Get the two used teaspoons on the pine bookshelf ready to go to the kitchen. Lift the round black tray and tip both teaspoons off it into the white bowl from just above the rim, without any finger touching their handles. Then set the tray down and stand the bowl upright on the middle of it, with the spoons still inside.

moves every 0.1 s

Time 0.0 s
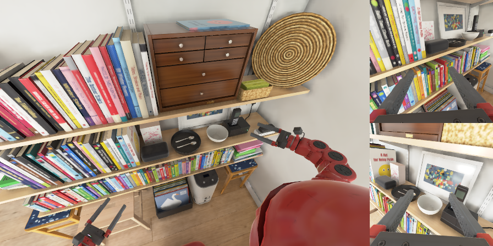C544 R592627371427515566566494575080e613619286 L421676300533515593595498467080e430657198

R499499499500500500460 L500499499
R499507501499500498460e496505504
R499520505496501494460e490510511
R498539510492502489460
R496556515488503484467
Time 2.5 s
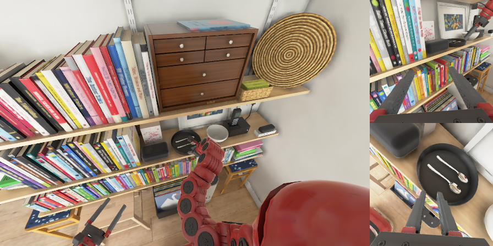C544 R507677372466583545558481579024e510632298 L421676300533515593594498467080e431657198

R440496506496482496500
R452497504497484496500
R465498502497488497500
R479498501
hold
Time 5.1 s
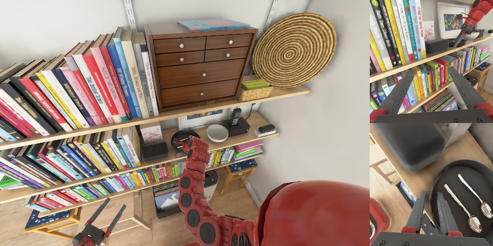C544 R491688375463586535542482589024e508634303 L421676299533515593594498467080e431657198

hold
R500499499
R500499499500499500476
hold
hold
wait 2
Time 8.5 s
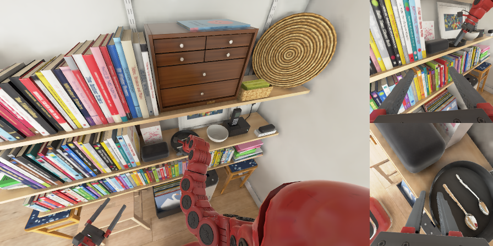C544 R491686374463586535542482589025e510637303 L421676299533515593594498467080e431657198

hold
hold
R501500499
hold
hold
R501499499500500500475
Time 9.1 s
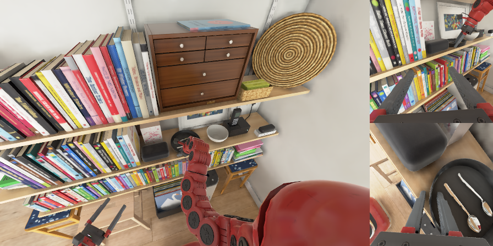C544 R491688375463586535542482589025e510638303 L421676300533515593594498467080e431657198

hold
hold
hold
hold
hold
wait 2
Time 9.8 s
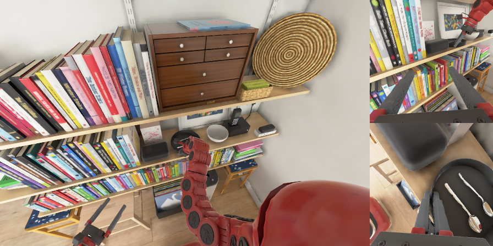C544 R491688374463586534542482589007e510638303 L421676299533515593594498467080e431657198

R501499500e503504500
Re507509501
Re512513502
Re516515502
Re518515503
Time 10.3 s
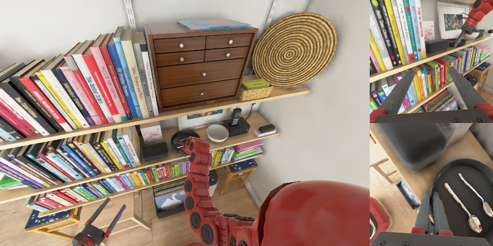C544 R492688374463586535542482589006e513641303 L421676299533515593594498467080e431657198

Re520514502
Re520512504
Re521510504
Re522509504
Re523507504
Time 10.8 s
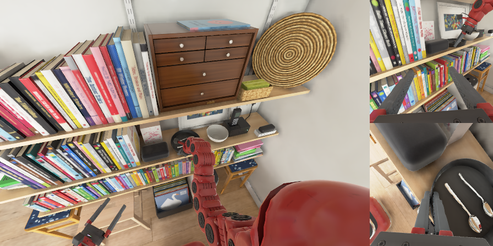C544 R491688375463586535542482589006e521646305 L421676299533515593594498467080e431657198

Re524506504
Re524504505
Re524502505
Re524500505
Re523498505
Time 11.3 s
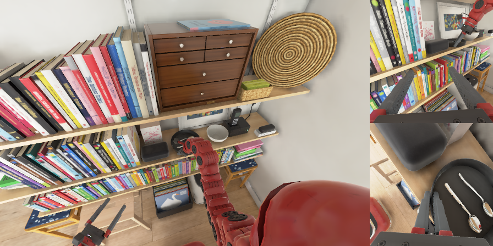C544 R491688375463586535542482589006e530647307 L421676299533515593594498467080e431657198

Re523496505
Re522494505
R501492498500501500500e521490506
R501482498500502501500e516488506
R502468497500506504500e512487504
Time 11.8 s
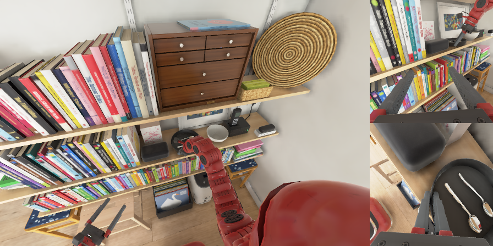C544 R492687374463586535543483589006e539644309 L421676299533515593594498467080e431657198

R504457495499510509500
R507451495499513514500
R509451496498513517500
R510454498498513520500
R512455500499513521500
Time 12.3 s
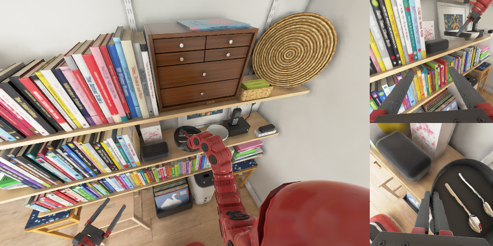C544 R494668373453579539560496580006e543641309 L421676299533515593594498467080e431657198

R514458501500513522500
R516459502501512522500e514503490
R517458504502512522500
R519459506502511523500
R521460508503511523500
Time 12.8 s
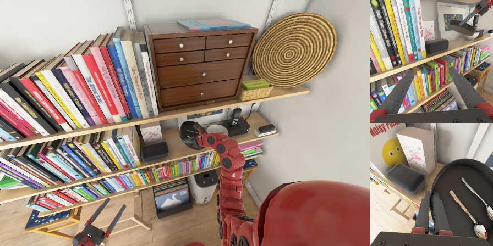C544 R500653374438562548570516569006e547643305 L421676299533515593594498467080e430657198

R523461510503510523500
R524461512504510522500
R525462515505510523500
R527463518505509523500
R529466520506508522500
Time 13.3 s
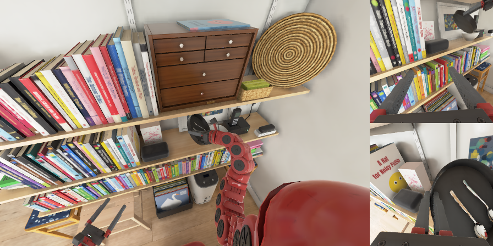C544 R509639380429538559570536562006e550645303 L421676299533515593594498467080e430657198

R530469521506507521500
R529474521506506519500
R527480519505505517500
R524483517505504514500
R518489512504503510500
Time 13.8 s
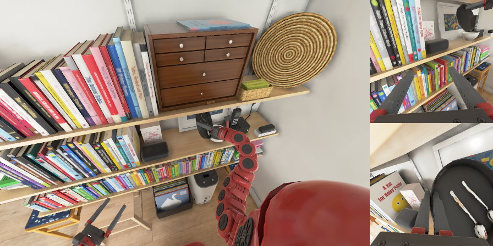C544 R520631388426516565563549560006e554646304 L421676299533515593594498467080e430657198

hold
R505496502
R501498500501500501500
hold
R500498499501500500500
